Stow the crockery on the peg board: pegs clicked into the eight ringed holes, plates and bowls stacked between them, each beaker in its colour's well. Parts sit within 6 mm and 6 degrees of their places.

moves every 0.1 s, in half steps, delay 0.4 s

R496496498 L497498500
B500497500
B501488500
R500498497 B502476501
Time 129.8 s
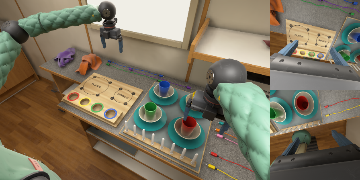C544 R557620326500600500588500452110e555580201 L464618459500600500588500452110e339583446

L503496495 B503465501
B503457501
B503453501
B504451501
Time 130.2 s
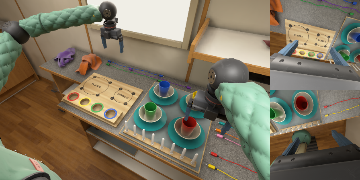C544 R561619325500600500588500452110e559581199 L467618457500600500588500452110e344583444

L494496499 B504456500
B503463500
B502472500
B501484500
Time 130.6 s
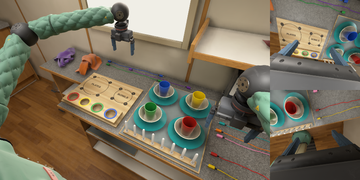C544 R579620317499600500588501452110e577581191 L485618449499600500588500452110e361583436

hold
hold
hold
hold
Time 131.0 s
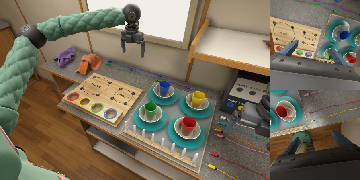C544 R590620312499600500588500452110e587579187 L496618444500600500588500452110e370583431

hold
hold
hold
hold
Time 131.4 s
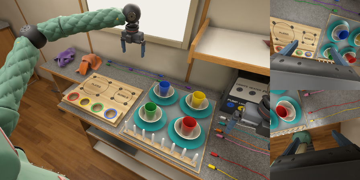C544 R590619312500600500588500452110e588580186 L496618444500600500588500452110e371583431

hold
hold
hold
hold
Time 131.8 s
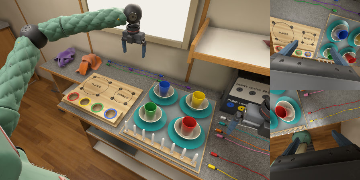C544 R590620312500600500588500452110e588580186 L496618444500600500588500452110e371583431

R497498497
R496498495
R498500494500502500500
R499502493501504502500
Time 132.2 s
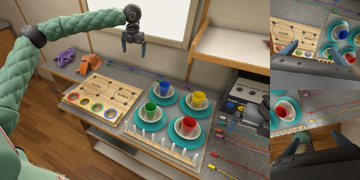C544 R590620312500600500588500452110e588581186 L496618444500600500588500452110e371583431

R498504491e501502502
R497506490501504502500e500502500
R497508490501504502500e502504499
R498510488503504503500e503510497
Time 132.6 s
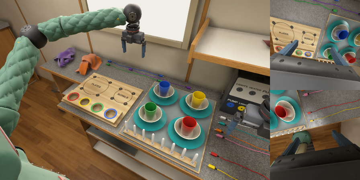C544 R590620311499600500587501451110e588582186 L496618444500600500588500452110e371583431

R498510488503504503500
R497512487503506503500
R497514487503506503500e503516497
R496514488501506504500e503514497
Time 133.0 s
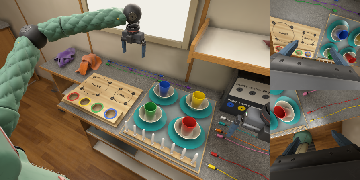C544 R590623309497600502586503449110e588585183 L496618444500600500588500452110e371583431

R496516488501506504500e504518499
R494518489501504504500
R492520491503504503500
R491522492503506503500
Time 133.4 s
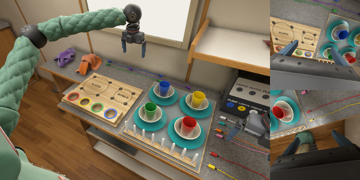C544 R590626307495600503584506445110e588591181 L496618444500600500588500452110e371583431

R489522493502506506500e510534502
R488522494502506506500e514546504
R486524499502504506500e516550507
R483524501502504506500e516548510
